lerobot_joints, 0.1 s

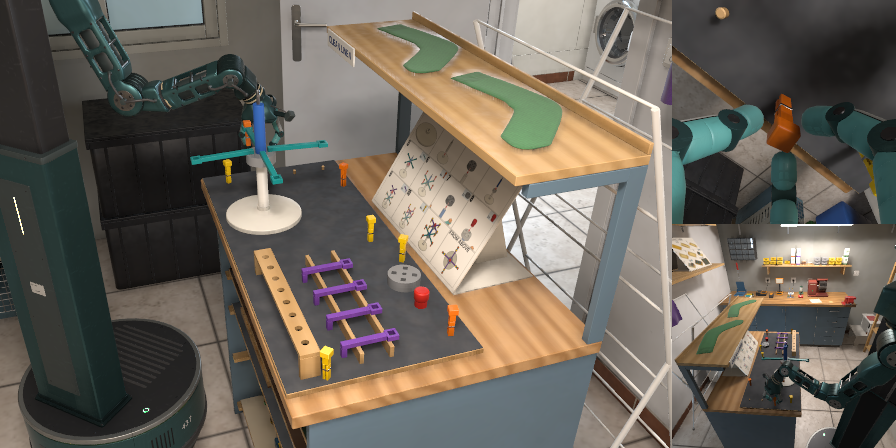R joints 67 16 96 22 -78 146, 285 -390 75, 0 0 -100, -85 53 0, 31, tips 0 -25 152, 20 11 152, -20 12 152. Torso joints 786. Base. Camera -1132 -1275 834, 78 37 -51, 43 -90 1
{"j1.pos": 67.5, "j2.pos": 15.6, "j3.pos": 96.2, "j4.pos": 22.2, "j5.pos": -78.4, "j6.pos": 146.5, "grip.pos": 21, "thumb_x.pos": 0.0, "thumb_y.pos": -24.8, "thumb_z.pos": 152.0, "index_x.pos": 19.6, "index_y.pos": 11.3, "index_z.pos": 152.0, "middle_x.pos": -20.3, "middle_y.pos": 11.7, "middle_z.pos": 151.8, "t1.pos": 786.5, "forward.pos": 0.0, "left.pos": 0.0, "turn_left.pos": 0.0}

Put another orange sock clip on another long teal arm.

{"j1.pos": 67.5, "j2.pos": 15.6, "j3.pos": 96.2, "j4.pos": 22.2, "j5.pos": -78.4, "j6.pos": 146.5, "grip.pos": 15, "thumb_x.pos": 0.0, "thumb_y.pos": -22.4, "thumb_z.pos": 150.9, "index_x.pos": 16.1, "index_y.pos": 9.1, "index_z.pos": 150.5, "middle_x.pos": -17.0, "middle_y.pos": 9.5, "middle_z.pos": 150.3, "t1.pos": 786.5, "forward.pos": 0.0, "left.pos": 0.0, "turn_left.pos": 0.0}
